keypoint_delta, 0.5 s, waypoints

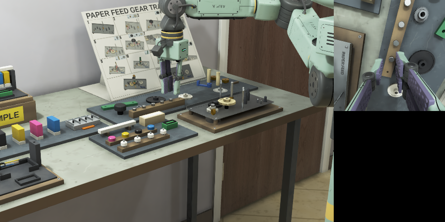R 19 498 1587, 1 100 -1, -80 1 59, 22. Base. Camera 570, 0 34 94, 100 -1 0

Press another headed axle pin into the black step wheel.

R498504501498500502499500503
